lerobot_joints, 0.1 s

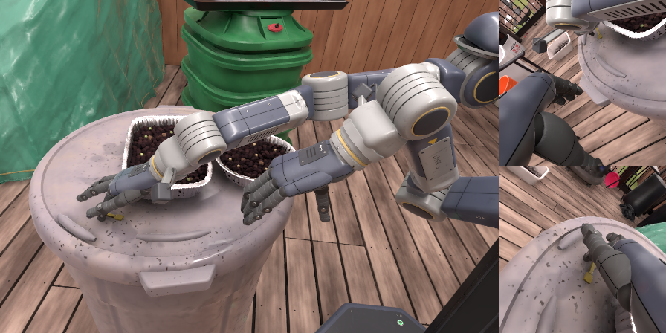R joints -9 78 -76 30 40 -59 53, 725 18 828, 6 0 -100, 99 -9 6, 12, tips 56 103 76, 21 106 124, 4 154 102, -18 145 97, -39 121 88. L joints -64 60 49 116 -53 -104 -23, 451 88 962, 0 0 -100, -100 0 0, 96, tips 15 12 123, 21 -106 124, 4 -106 125, -13 -107 122, -28 -104 102. Torso joints 489. Camera 529 478 1327, -2 -81 -59, -99 -5 11
{"right_j1.pos": -8.6, "right_j2.pos": 77.8, "right_j3.pos": -75.5, "right_j4.pos": 30.5, "right_j5.pos": 40.3, "right_j6.pos": -58.9, "right_j7.pos": 53.0, "right_grip.pos": 12, "right_thumb_x.pos": 55.7, "right_thumb_y.pos": 103.0, "right_thumb_z.pos": 75.7, "right_index_x.pos": 21.0, "right_index_y.pos": 105.7, "right_index_z.pos": 124.2, "right_middle_x.pos": 4.0, "right_middle_y.pos": 153.6, "right_middle_z.pos": 101.8, "right_ring_x.pos": -17.5, "right_ring_y.pos": 144.6, "right_ring_z.pos": 97.1, "right_little_x.pos": -39.2, "right_little_y.pos": 121.1, "right_little_z.pos": 87.8, "left_j1.pos": -64.2, "left_j2.pos": 60.2, "left_j3.pos": 49.3, "left_j4.pos": 116.3, "left_j5.pos": -53.4, "left_j6.pos": -103.7, "left_j7.pos": -23.1, "left_grip.pos": 100, "left_thumb_x.pos": 15.1, "left_thumb_y.pos": 12.0, "left_thumb_z.pos": 123.1, "left_index_x.pos": 21.1, "left_index_y.pos": -105.7, "left_index_z.pos": 124.2, "left_middle_x.pos": 4.0, "left_middle_y.pos": -106.2, "left_middle_z.pos": 125.3, "left_ring_x.pos": -12.5, "left_ring_y.pos": -106.9, "left_ring_z.pos": 121.5, "left_little_x.pos": -28.1, "left_little_y.pos": -104.4, "left_little_z.pos": 102.2, "t1.pos": 488.8}

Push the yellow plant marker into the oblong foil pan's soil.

{"right_j1.pos": -8.1, "right_j2.pos": 78.3, "right_j3.pos": -75.5, "right_j4.pos": 31.3, "right_j5.pos": 40.6, "right_j6.pos": -59.9, "right_j7.pos": 51.5, "right_grip.pos": 12, "right_thumb_x.pos": 55.6, "right_thumb_y.pos": 103.1, "right_thumb_z.pos": 75.6, "right_index_x.pos": 20.9, "right_index_y.pos": 105.9, "right_index_z.pos": 124.4, "right_middle_x.pos": 4.0, "right_middle_y.pos": 153.6, "right_middle_z.pos": 101.8, "right_ring_x.pos": -17.5, "right_ring_y.pos": 144.7, "right_ring_z.pos": 96.9, "right_little_x.pos": -40.1, "right_little_y.pos": 122.1, "right_little_z.pos": 85.5, "left_j1.pos": -64.2, "left_j2.pos": 60.2, "left_j3.pos": 49.3, "left_j4.pos": 116.3, "left_j5.pos": -53.4, "left_j6.pos": -103.7, "left_j7.pos": -23.1, "left_grip.pos": 100, "left_thumb_x.pos": 15.1, "left_thumb_y.pos": 12.0, "left_thumb_z.pos": 123.1, "left_index_x.pos": 21.1, "left_index_y.pos": -105.7, "left_index_z.pos": 124.2, "left_middle_x.pos": 4.0, "left_middle_y.pos": -106.2, "left_middle_z.pos": 125.3, "left_ring_x.pos": -12.5, "left_ring_y.pos": -106.9, "left_ring_z.pos": 121.5, "left_little_x.pos": -28.1, "left_little_y.pos": -104.4, "left_little_z.pos": 102.2, "t1.pos": 488.9}
